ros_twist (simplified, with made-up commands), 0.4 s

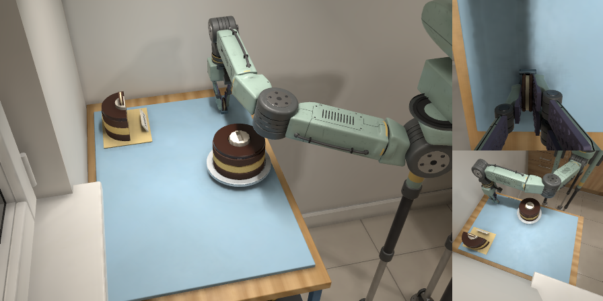R 602 -490 45, 0 0 -100, 100 0 0, 11. Base. Camera 876 737 943, -17 -73 -66, -97 23 0

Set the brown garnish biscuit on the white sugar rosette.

twist: {linear: {x: 0.003, y: 0.047, z: 0.137}, angular: {x: 0.00, y: 0.00, z: 0.00}}
gripper: {position: 0.009}
cmd_vel: {linear: {x: 0.000, y: 0.000}, angular: {z: 0.000}}
